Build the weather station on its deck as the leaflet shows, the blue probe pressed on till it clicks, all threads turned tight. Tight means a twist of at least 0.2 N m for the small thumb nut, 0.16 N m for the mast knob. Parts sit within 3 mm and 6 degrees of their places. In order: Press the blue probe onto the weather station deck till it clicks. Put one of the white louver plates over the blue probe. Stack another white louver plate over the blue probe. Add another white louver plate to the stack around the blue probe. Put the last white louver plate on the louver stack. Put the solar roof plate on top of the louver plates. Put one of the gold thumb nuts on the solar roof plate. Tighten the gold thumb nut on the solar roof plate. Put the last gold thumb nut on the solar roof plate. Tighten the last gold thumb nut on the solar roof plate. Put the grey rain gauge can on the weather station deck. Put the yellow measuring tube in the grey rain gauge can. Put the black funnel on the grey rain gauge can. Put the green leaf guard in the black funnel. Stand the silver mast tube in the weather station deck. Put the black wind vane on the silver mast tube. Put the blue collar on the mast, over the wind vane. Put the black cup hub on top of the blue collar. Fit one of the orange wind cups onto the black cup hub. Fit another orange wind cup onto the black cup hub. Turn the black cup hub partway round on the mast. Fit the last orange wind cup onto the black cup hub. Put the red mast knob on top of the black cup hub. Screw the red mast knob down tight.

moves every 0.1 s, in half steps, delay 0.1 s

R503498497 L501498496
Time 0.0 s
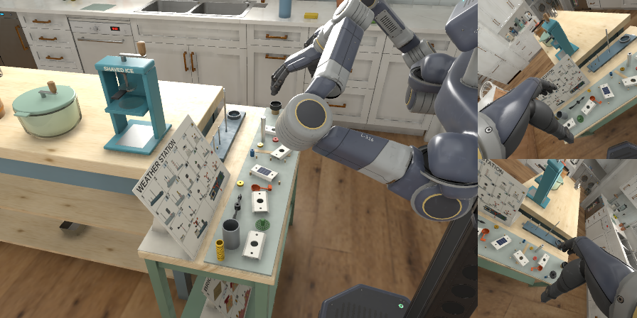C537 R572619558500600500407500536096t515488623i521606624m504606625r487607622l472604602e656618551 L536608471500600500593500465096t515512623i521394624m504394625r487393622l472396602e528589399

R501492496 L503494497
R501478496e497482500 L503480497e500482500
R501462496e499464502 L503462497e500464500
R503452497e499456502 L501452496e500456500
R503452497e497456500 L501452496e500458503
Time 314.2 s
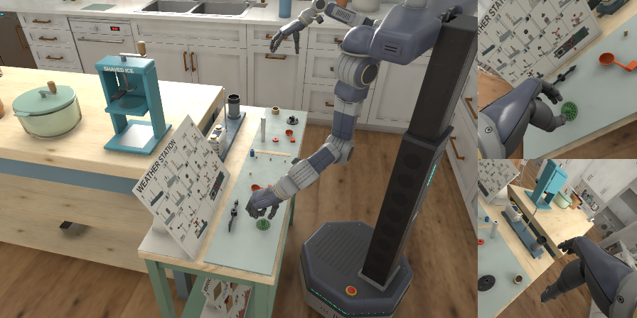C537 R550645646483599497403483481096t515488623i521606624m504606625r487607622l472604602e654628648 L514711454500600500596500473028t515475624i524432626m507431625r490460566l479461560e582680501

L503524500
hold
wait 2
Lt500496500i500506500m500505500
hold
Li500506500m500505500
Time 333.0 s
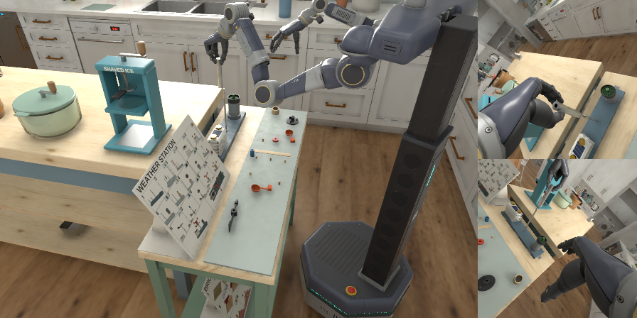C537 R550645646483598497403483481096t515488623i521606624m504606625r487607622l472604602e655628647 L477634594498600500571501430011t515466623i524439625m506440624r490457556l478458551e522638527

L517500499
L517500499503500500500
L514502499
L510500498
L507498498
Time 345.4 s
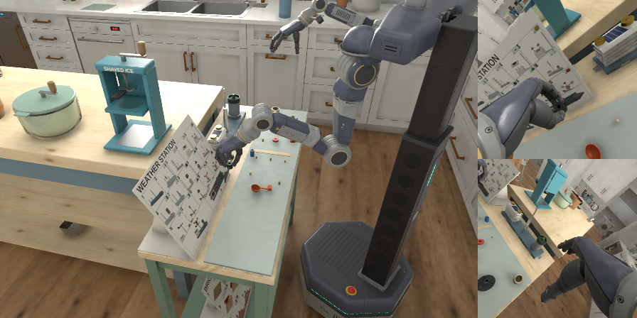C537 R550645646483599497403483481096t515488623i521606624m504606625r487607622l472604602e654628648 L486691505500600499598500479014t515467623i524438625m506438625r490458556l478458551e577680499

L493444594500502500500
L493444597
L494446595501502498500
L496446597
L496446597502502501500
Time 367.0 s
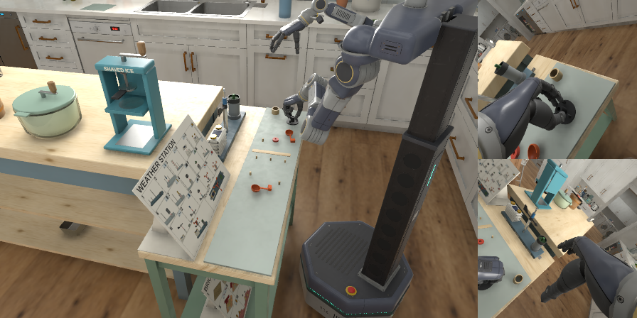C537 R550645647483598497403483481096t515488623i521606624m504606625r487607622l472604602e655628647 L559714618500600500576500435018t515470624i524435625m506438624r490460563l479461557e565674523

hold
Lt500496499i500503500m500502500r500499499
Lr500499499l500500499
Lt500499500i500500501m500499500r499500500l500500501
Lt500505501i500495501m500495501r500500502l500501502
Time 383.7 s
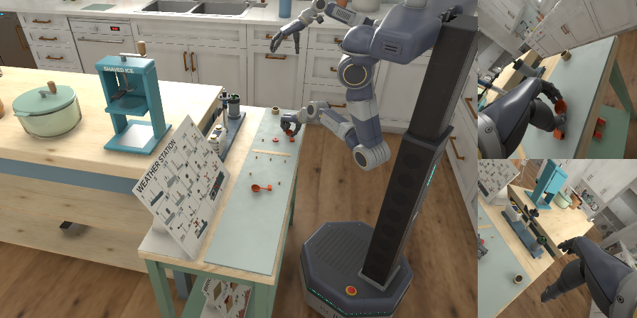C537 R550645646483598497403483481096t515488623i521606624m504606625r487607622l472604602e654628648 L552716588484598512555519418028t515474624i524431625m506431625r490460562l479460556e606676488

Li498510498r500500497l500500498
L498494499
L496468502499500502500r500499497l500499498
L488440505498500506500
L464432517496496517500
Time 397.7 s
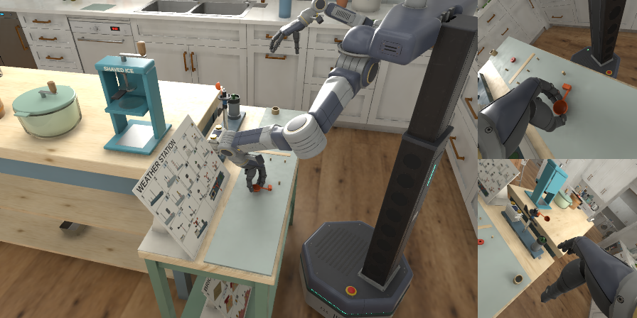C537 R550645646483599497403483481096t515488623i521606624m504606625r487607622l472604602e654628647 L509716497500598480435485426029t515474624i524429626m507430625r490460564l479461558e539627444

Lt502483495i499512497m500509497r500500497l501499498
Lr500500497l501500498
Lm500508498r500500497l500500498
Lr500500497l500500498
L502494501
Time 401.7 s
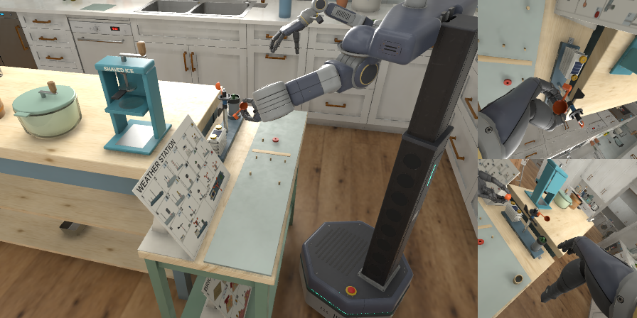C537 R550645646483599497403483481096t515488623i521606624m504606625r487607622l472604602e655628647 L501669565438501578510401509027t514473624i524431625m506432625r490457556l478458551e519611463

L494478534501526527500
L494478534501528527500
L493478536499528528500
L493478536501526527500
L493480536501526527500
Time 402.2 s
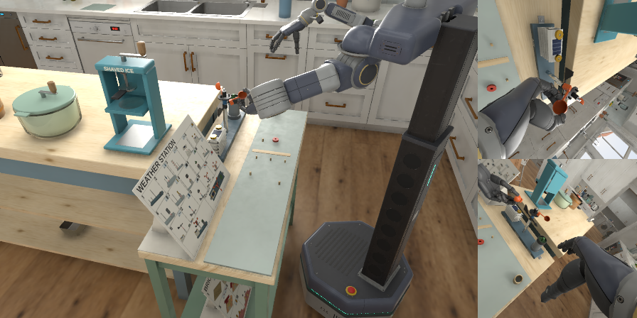C537 R550645646483599497403483481096t515488623i521606624m504606625r487607622l472604602e655628648 L500663576461488591537407503027t514473624i524431625m506432625r490457556l478458551e518610465

L493488536501526527500
L493494536501528527500
L491498535501526527500t503482494i498510498
L492504530502524525500
L496514523500518518500
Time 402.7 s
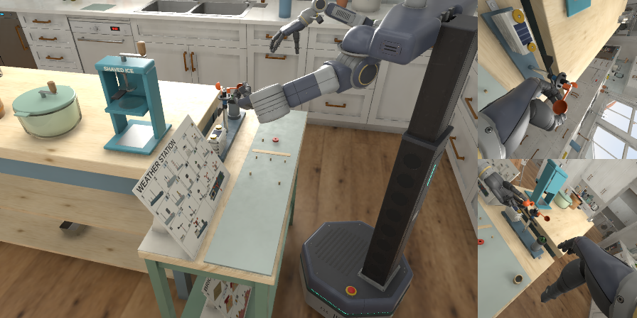C537 R550645646483599497403483481096t515488623i521606624m504606625r487607622l472604602e655628648 L499660586489481598558419491027t515473624i524430625m506432625r490457556l478458551e518615466

L498520514499510510500
L500512506
hold
L501498498
hold
hold
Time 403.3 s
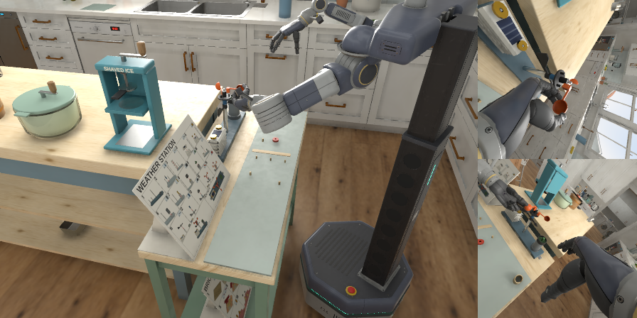C537 R550645646483599497403483481096t515488623i521606624m504606625r487607622l472604602e655628647 L498663589497480598562423487027t515473624i524430625m506432625r490457556l478458551e519622467

L504502501500500497500
L507504501500500494500
hold
hold
L503498500
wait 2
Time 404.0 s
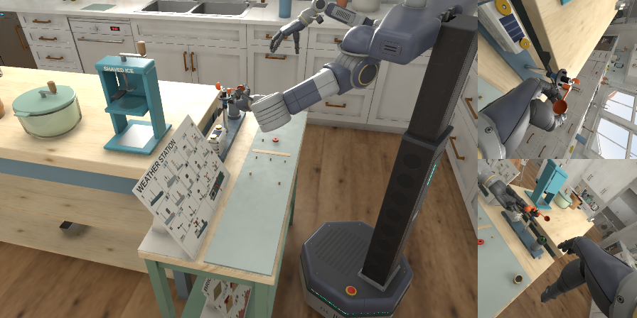C537 R550645646483599497403483481096t515488623i521606624m504606625r487607622l472604602e655628648 L499664590496481598560421487027t515473624i524430625m506432625r490457556l478458551e519622467

Lt501482495
L501500498
L503502500
L503504500501498498500t501485496i499509498m500505498
L503506500t501488497i499508498m500504499
L501506498500500500500
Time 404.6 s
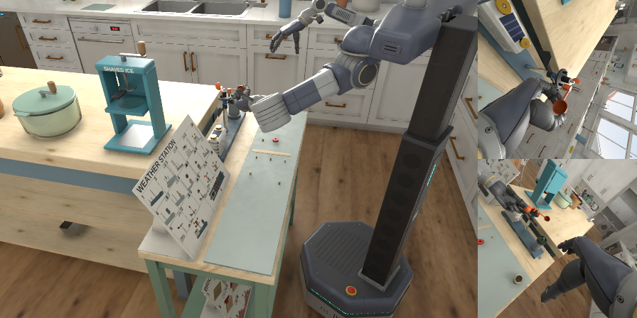C537 R550645646483599497403483481096t515488623i521606624m504606625r487607622l472604602e655628648 L499665590496480598560421487027t514473624i524430625m506432625r490457556l478458551e519623467

hold
hold
hold
hold
hold
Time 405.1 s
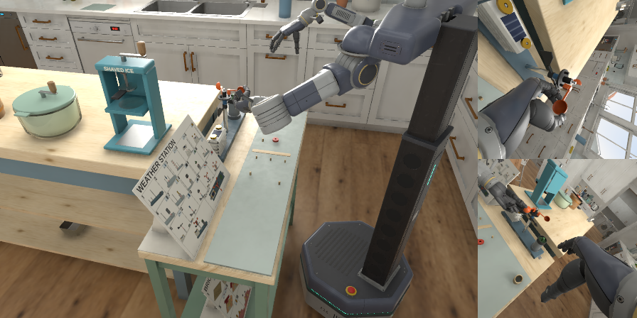C537 R550645646483599497403483481096t515488623i521606624m504606625r487607622l472604602e655628648 L499666590496480598560421487028t514473624i524430625m506432625r490457556l478458551e519624467

hold
hold
L503500497503504497500
L501504493504508495500
L498512493503506497500
L501516496503504500500
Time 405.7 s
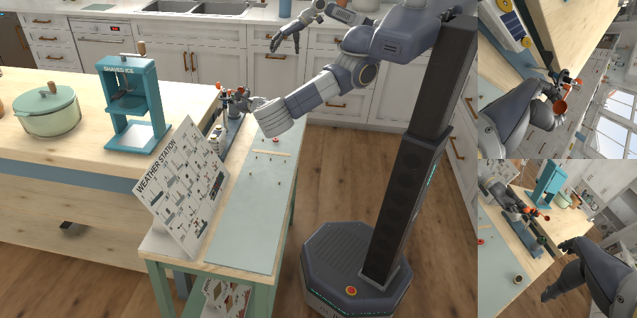C537 R550645646483599497403483481096t515488623i521606624m504606625r487607622l472604602e655628648 L499666589498479598558420484028t514473624i524430625m506432625r490457556l478458551e521627465

L503512497504502501500
L501508498
hold
hold
hold
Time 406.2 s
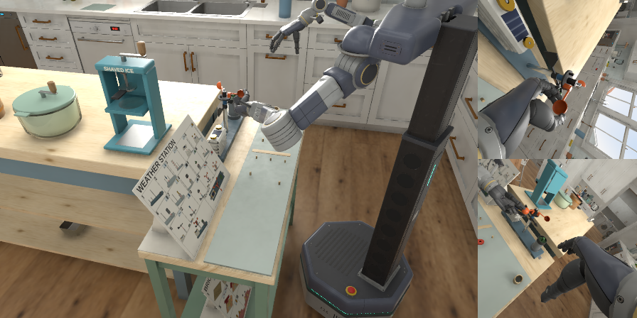C537 R550645646483599497403483481096t515488623i521606624m504606625r487607622l472604602e655628648 L499669589500477597558421481028t514474624i524430625m506432625r490457556l478458551e526635463

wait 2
Lt502491498i500505499m500503499
Lt501497500i500502500m500501500
Lt500501500i500499500m500499500
Lt500502500i499498500m500498500
Lt500503500i500497500m500496500
Lt500505500i500496500m500495500
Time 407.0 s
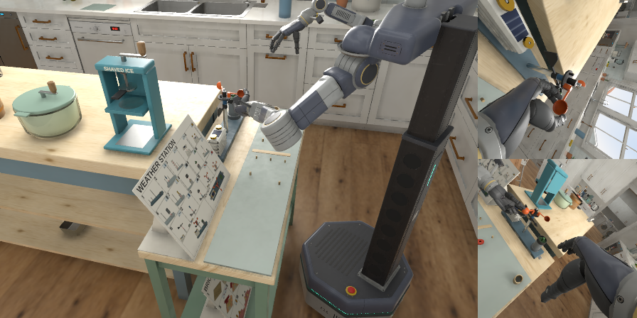C537 R550645646483599497403483481096t515488623i521606624m504606625r487607622l472604602e655628648 L499669589500477597558421481031t514476624i524429625m507430625r490457556l478458551e526635463

Lt501506500i500495500m500495500r500500503l500501504
Li500497500r500501504l500501503
Li500499500m500498500r500502507l501503504
Ll501502503
Lr500500503l501501503
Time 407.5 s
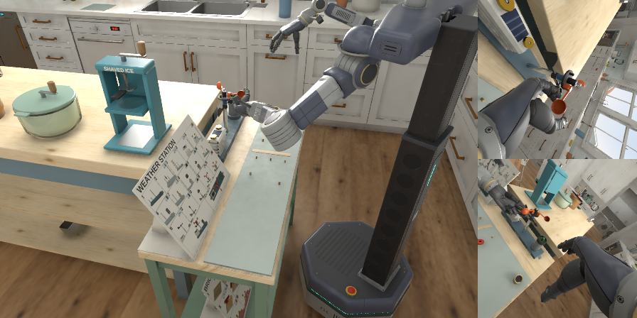C537 R550645646483599497403483481096t515488623i521606624m504606625r487607622l472604602e655628648 L499669589500477597558421481043t515482624i524424626m507424625r490458561l478460555e526635463

Lr500500502
Lr500500502l501500502
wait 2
L505502470501500498500t500505500i500495500m500495500r500501501
L509502444501496496500t500512500i500488500m500488500l500499501
L517486446502488486500
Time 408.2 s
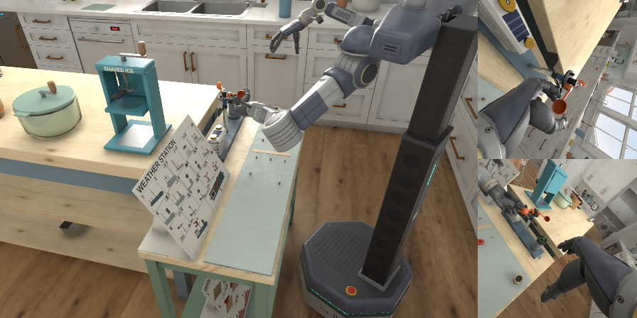C537 R550645647483599497403483481096t515488623i521606624m504606625r487607622l472604602e655628647 L499670587500477597557420481046t515483624i524423626m507423625r490459566l479462559e529636461

L526472464500482476500
L527466475498478472500
L528464479496476470500
L530462478498476469500
L529462475499476470500t500501500
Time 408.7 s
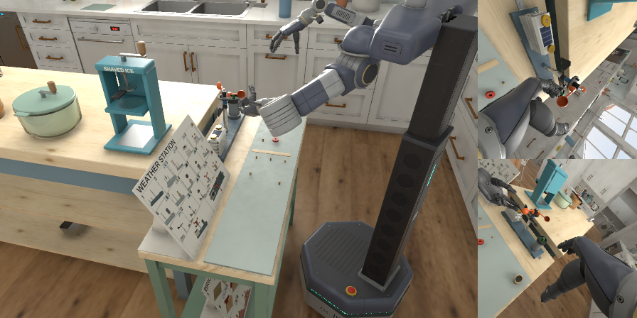C537 R550645646483599497403483481096t515488623i521606624m504606625r487607622l472604602e655628647 L504663576478480596542410491067t515494624i524412626m507412625r490460566l479461560e523616458

L529462475501476472500
L528460477499478470500
L527462478499478470500e495436512
L528462479498476472500e497440516
L523464483498476472500e500442516
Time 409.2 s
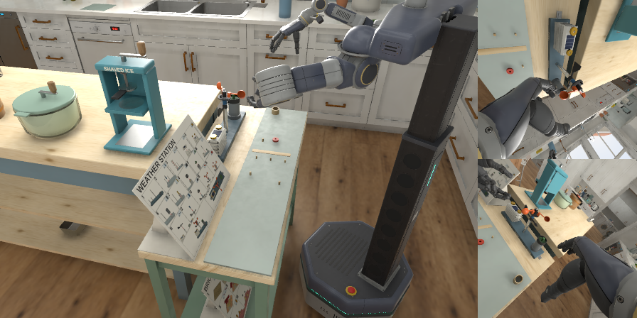C537 R550645646483599497403483481096t515488623i521606624m504606625r487607622l472604602e655628647 L510653569454491588516401499068t515495624i524412626m507412625r490460566l479461560e521597461

L517468486499478470500e505454510
L511476494499476470500e498482506
L504484498499476470500e493506508
L502492501499476470500e490512512
L500494503498476472500e485518514
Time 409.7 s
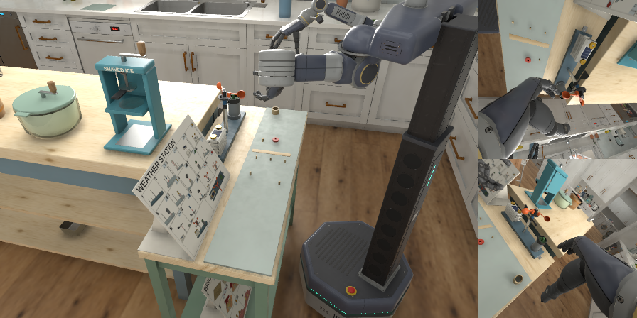C537 R550645646483598497403483481096t515488623i521606624m504606625r487607622l472604602e655628647 L513647566435508576488401501068t515495624i524412626m507412625r490460566l479461560e521588463

L500494503498476472500
L499494504499478470500e491502519
L499492504499478470500e490520515
L499494504499476470500e486530517
L496494505499476470500
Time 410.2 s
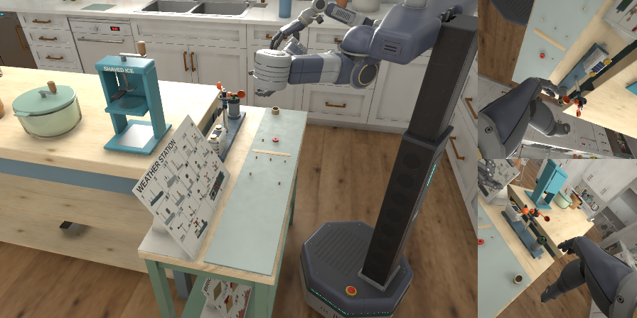C537 R550645646483598497403483481096t515488623i521606624m504606625r487607622l472604602e655628648 L512646567425529560461408497068t515495624i524412626m507412625r490460566l479461560e518592467

L495494503498476472500
L496494505498476472500
L495494506498476472500
L493496508499478470500
L492496506499478470500
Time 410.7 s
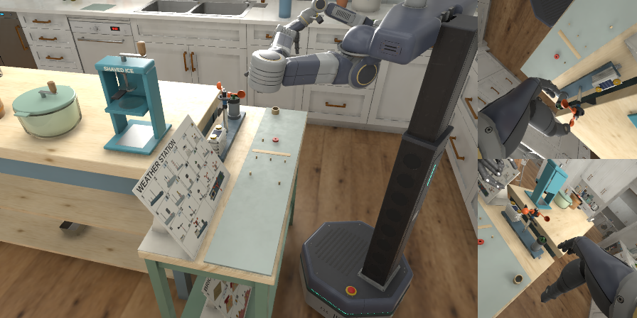C537 R550645646483599497403483481096t515488623i521606624m504606625r487607622l472604602e655628647 L511645568425551542439422487068t515495624i524412626m507412625r490460566l479461560e515594472

L492496506498476472500
L492496506498476472500
L492496506498478472500
L492496506499478470500
L492496506501476472500
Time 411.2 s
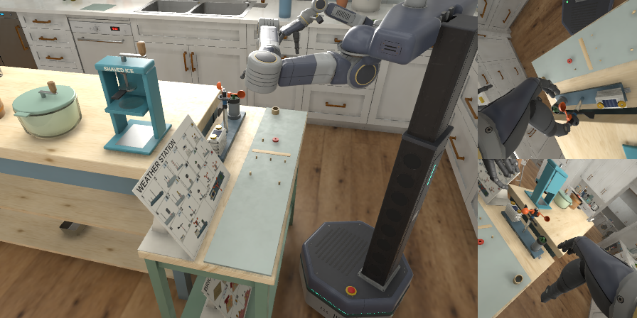C537 R550645646483599497403483481096t515488623i521606624m504606625r487607622l472604602e655628647 L508645569435572525424441473068t515495624i524412626m507412625r490460566l479461560e513596477

L490498505498476472500e494504519
L490498505498476472500
L489498506498476472500
L491498508498478472500
L490498505498478472500
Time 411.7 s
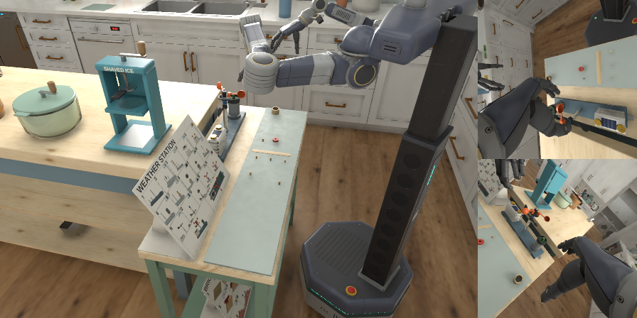C537 R550645646483598497403483481096t515488623i521606624m504606625r487607622l472604602e655628647 L506645571453588511419462455068t515495624i524412626m507412625r490460566l479461560e512599481

L490498505499476470500
L488502508501476472500
L466514527500480476500e492516540
L444528547498482477500e487516570
L432540560498482477500e489524589
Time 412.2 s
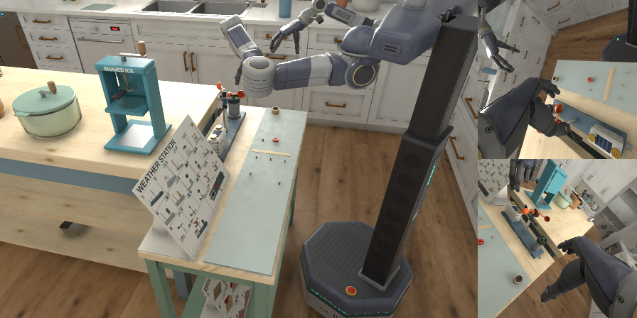C537 R550645646483598497403483481096t515488623i521606624m504606625r487607622l472604602e655628648 L502647574477597503423483439068t515495624i524412626m507412625r490460566l479461560e510603486

L429546563499484480500e496528600
L439544556500486484500e501522596
L448536548500488487500
L456534539501490490500
L472542526500492494500
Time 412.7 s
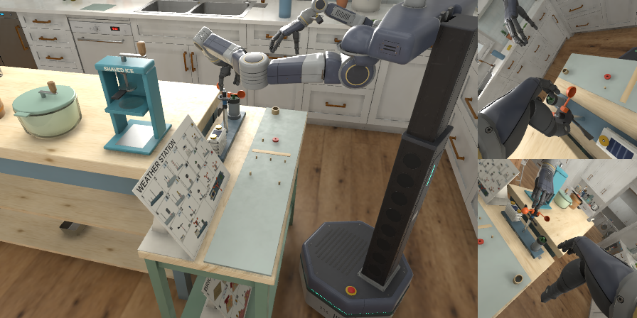C537 R550645646483599497403483481096t515488623i521606624m504606625r487607622l472604602e655628647 L485658590496600499430497428068t515495624i524412626m507412625r490460566l479461560e510609511

L484552515500496497500
L493554505
L500548497
L501528496
hold
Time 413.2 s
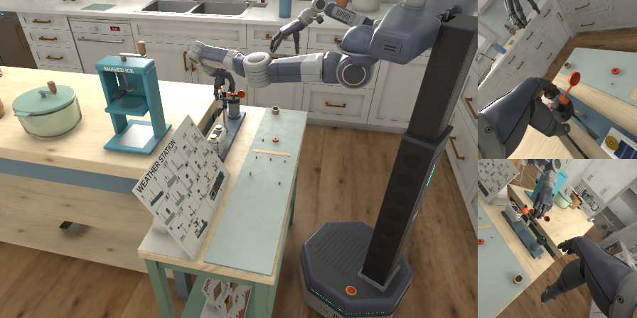C537 R550645646483598497403483481096t515488623i521606624m504606625r487607622l472604602e655628648 L480672594500600499433499426068t515495624i524412626m507412625r490460566l479461560e513615523

hold
hold
hold
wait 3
L505496497500498500500t500494500i500504500m500505500
Lt500498500i500501500m500503500
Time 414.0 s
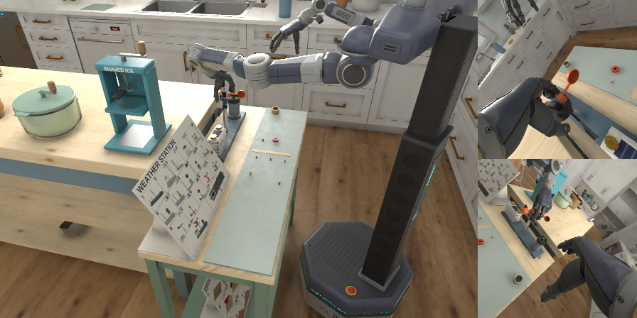C537 R550645646483599497403483481096t515488623i521606624m504606625r487607622l472604602e655628647 L480673594499600499433499426068t515495624i524412626m507412625r490460566l479461560e514616524

L504498495500498500500t500494500i500502500m500503500r500500499l500500499
L503500497500498500500t500497500i500503500m500503500r501500500l500501500
L503500497500498500500t500495500i500504500m500505500r501500500
L504498498500498500500t500496500i500505500m500505500r500500501
L503494497500496500500t500496500i500505500m500504500r499500500
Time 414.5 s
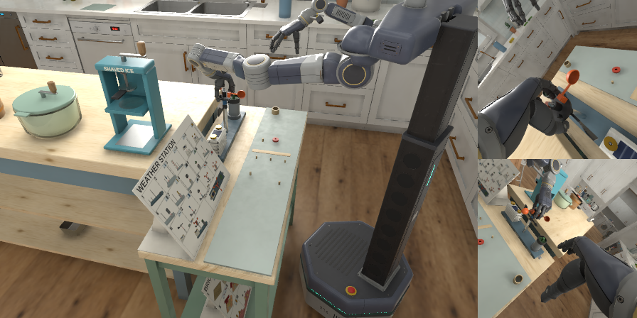C537 R550645646483598497403483481096t515488623i521606624m504606625r487607622l472604602e655628647 L480673594500600499434499425057t515489624i524416626m507418625r491460566l479461560e513616522

L503492497500494500500t500499500i500501500m500501500l500499500
L503492497500484500500t500495500i500502500m500503499r500500499l500499499
L503494497500470500500t501489499i499504500m500506499r500500497l501500497e490502457
L503496497502448501500t501486498i499506499m500507498l501500497
L503496497502428501500r500500497e488500413
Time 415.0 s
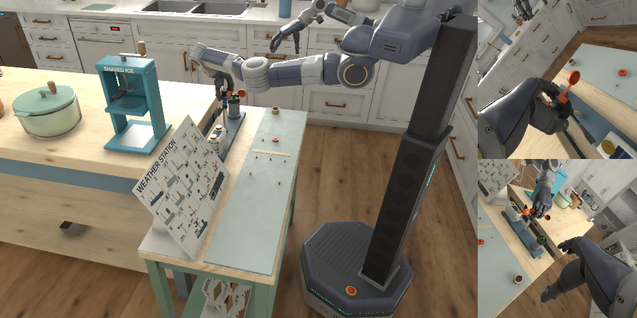C537 R550645646483598497403483481096t515488623i521606624m504606625r487607622l472604602e655628648 L480672594500600498445499417050t515486624i524420626m507421625r490460565l479461559e511616516

L503496497502418501500t500486498i500508499m499509498r500500497l501499497
L504496498500418500500
L503496500500422500500r500500497l500500498e496458465
L503498500502428501500r500499497l500500498
L503498500503432500500
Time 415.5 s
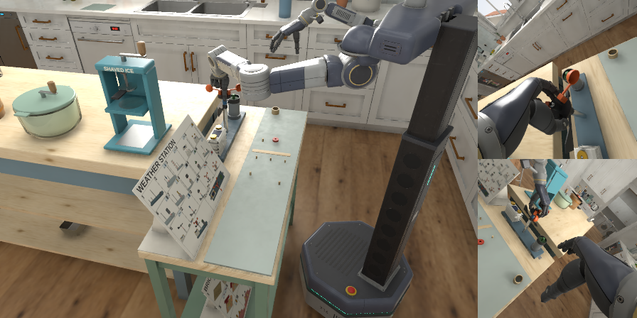C537 R550645646483599497403483481096t515488623i521606624m504606625r487607622l472604602e655628647 L480672594500600498514498401049t515485624i524420625m506421625r490460561l479460555e509611496

L504498498501432498500r500499497l500499498
L506498500500432500500e499488520
Re497500500 L504498501500430500500e499530523
Re497500500 L503498500501422498500r500499499l500499499e499534538
L503498500500412500500
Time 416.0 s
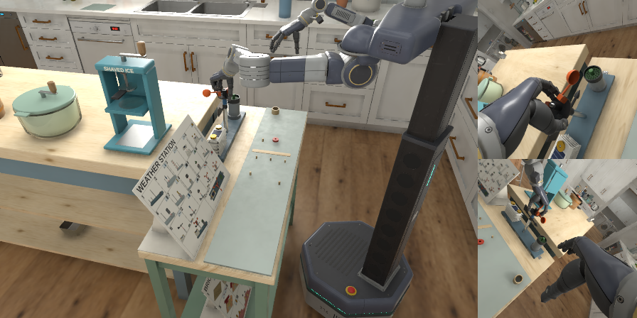C537 R550645646483599497403483481096t515488623i521606624m504606625r487607622l472604602e655628647 L481672594500600499570499429049t514485624i524420625m506421625r490459557l478459552e509605498

L503500500500420500500
L503502500500444500500i499507500m500508499r499499499
L504504498500468500500
L503504497499486502500t501487499r500499499
L503504497t501488498i500506499
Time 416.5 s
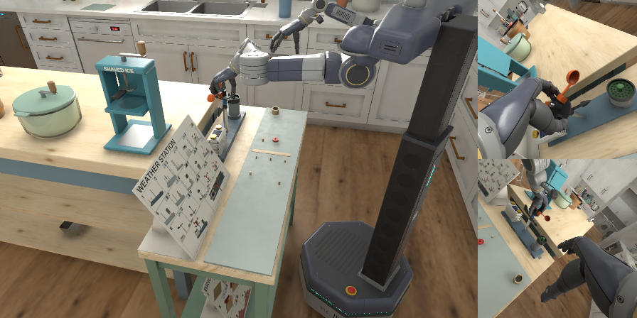C537 R550645646483598497403483481096t515488623i521606624m504606625r487607622l472604602e655628648 L481672594500600500598500480049t514485624i523420626m506421625r490458556l478458551e510608510

L503502497498498499500t501489499m500507499r500499500
Lt501490499i500505499m500506499
Lt501491499
hold
Lt500496500i500502500m500503500
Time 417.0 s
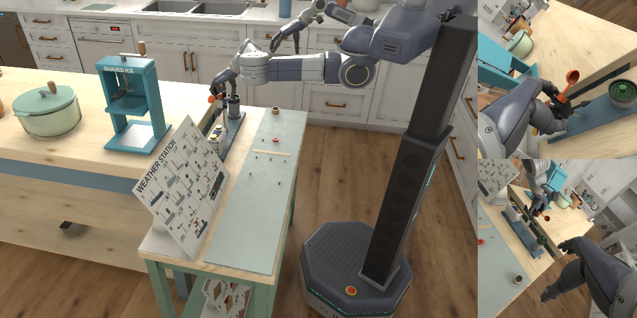C537 R550645646483599497403483481096t515488623i521606624m504606625r487607622l472604602e655628648 L481673594500600499598500482049t514485624i524420625m506421626r490457556l478458551e510608511

L503498500500502500500t499500500i500500501m500499500
Lt500502500i500498500m500498500e500494506
Lt500503500i500497500m500497500
L501476498t500504500i500496500m500497500
L501442498t500506500i500495500m500495500r500502502l500501501
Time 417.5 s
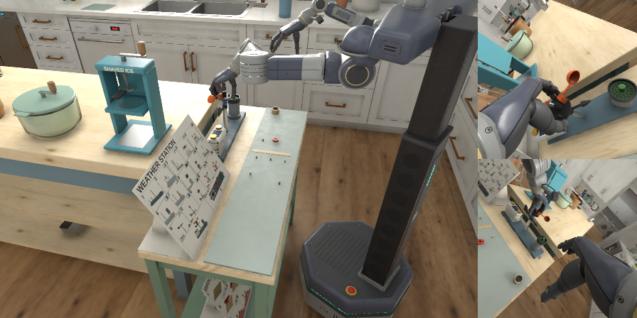C537 R550645646483598497403483481096t515488623i521606624m504606625r487607622l472604602e655628648 L481672594500600499598499481055t514488624i524417626m506418626r490457556l478458551e510607511

L517418496496504502500t501505500i500497500r500503504l501503503e501456498
L541412496490514505500t501503500r500502507l501502505e503446500
L564426497486524507500l500501503e505452504
L576452497482530508500r500500504l500500502e505464510
L582494497479532509500l500500502e506482521
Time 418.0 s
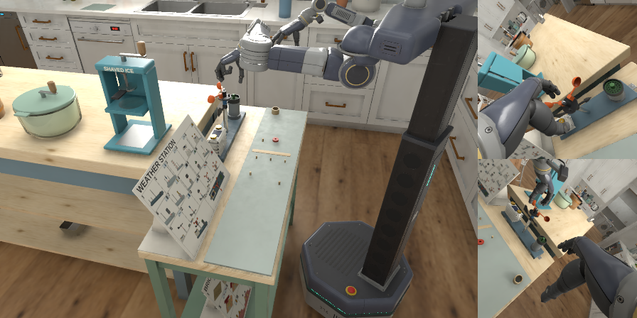C537 R550645646483599497403483481096t515488623i521606624m504606625r487607622l472604602e655628648 L490653593496600491595502469064t515493624i524414626m506414626r490460563l478461556e510596510

L582534497479530509500r500500502e503502524
L580560496479530509500r500500502l501500502e504514532
L580568496482532508500l501500502e506516536
L582570494482532508500
L582570494479532509500l500500501
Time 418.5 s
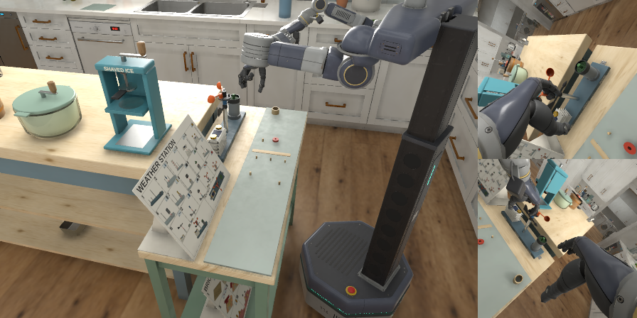C537 R550645646483599497403483481096t515488623i521606624m504606625r487607622l472604602e655628648 L512664592482596477581501442064t515493624i524414626m506414626r490460566l479461559e512595517

L583570495479532509500
L583570495482530508500e522530564
Re496500499 L582570494482530508500m500500499e526530565
Re496500499 L580568493481532510500e530534566
L569558494483526507500e531536556
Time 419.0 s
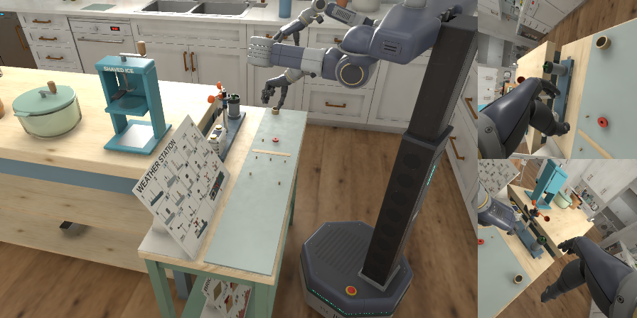C537 R550645646483598497403483481096t515488623i521606624m504606625r487607622l472604602e655628648 L533684591465588467561494421064t515493624i524414626m506414625r490460566l479461559e516603533

L552542495488518505500e524528539
L529524494493512502500e517512526
L511510496e505506507
Le498502499
hold
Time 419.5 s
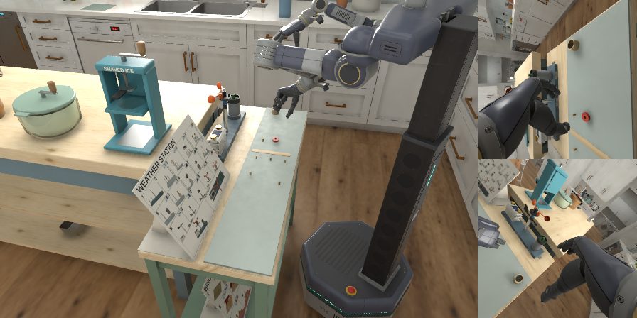C537 R550645647483598497403483481096t515488623i521606624m504606625r487607622l472604602e655628647 L543692590458584465550490414064t515493624i524414626m506414625r490460566l479461559e522609542

hold
hold
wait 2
L498500499
hold
L500500497
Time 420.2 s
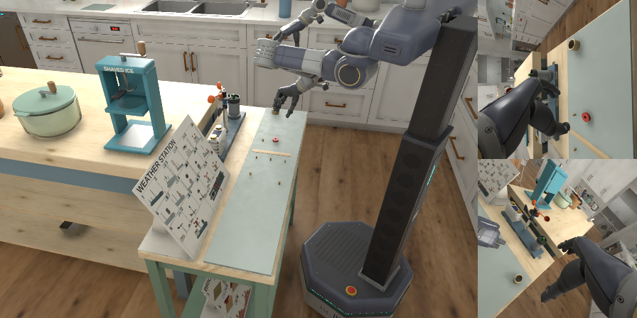C537 R550645646483598497403483481096t515488623i521606624m504606625r487607622l472604602e654628648 L542692590458584465550490414064t515493624i524414626m506414625r490460566l479461559e522609542

hold
hold
B500499500
B502495500
B504488500
B507479500
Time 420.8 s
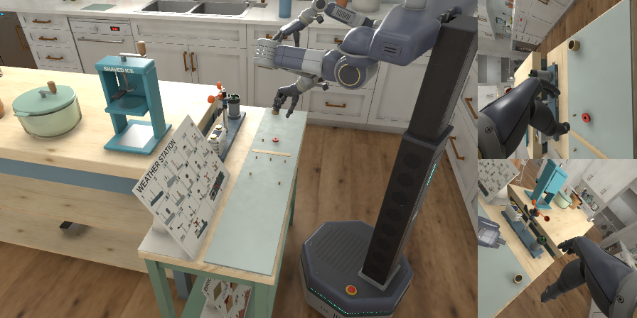C537 R550645647483599497403483481096t515488623i521606624m504606625r487607622l472604602e655628648 L543692591458584465550490414064t515493624i524414626m506414625r490460566l479461559e522609543

L502500504499500502500 B510471500
B513463500
B516457500
B518451500
B519446500
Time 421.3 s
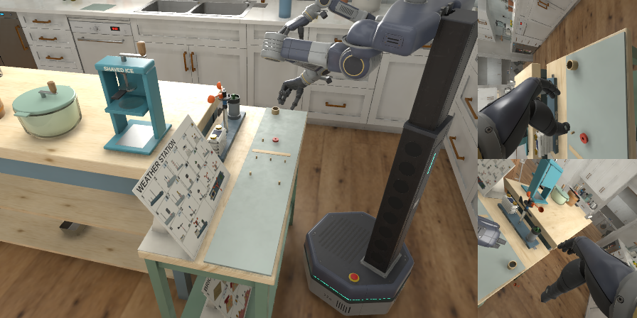C537 R559645666483599497403483481096t515488623i521606624m504606625r487607622l472604602e662628665 L551692610458584465550490414064t515493624i524414626m506414625r490460566l479461559e530609559

B520442500
B522439500
B523437500
B523435500
B523435500
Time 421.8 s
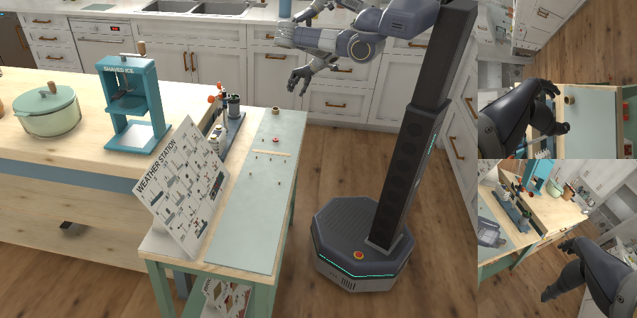C537 R573645698483598497403483481096t515488623i521606624m504606625r487607622l472604602e676628696 L565692642458584465550490414064t515493624i524414626m506414625r490460566l479461559e544609590

B523436500
B522439500
B521442500
B519445500
B517450500
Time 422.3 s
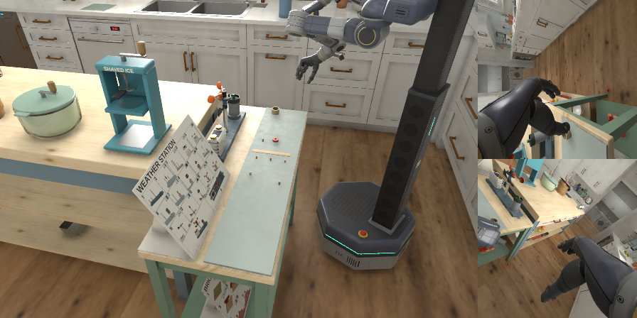C537 R588645731483598497403483481096t515488623i521606624m504606625r487607622l472604602e691628729 L580692675458584465550489414064t515493624i524414626m506414625r490460566l479461559e559609624

B515456500
B514463500
B511470500
B508478500
B505486500
